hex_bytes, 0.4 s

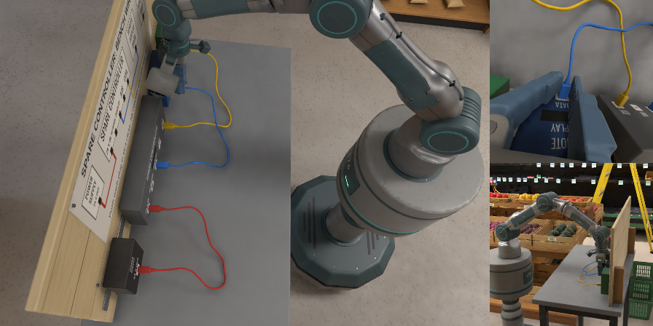R -110 872 631, -1 98 -18, -4 -18 -98, 16. Base. Camera 1801, 8 90 42, 100 -8 0

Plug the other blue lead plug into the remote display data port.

80C7FE8027FD808801B10800800800
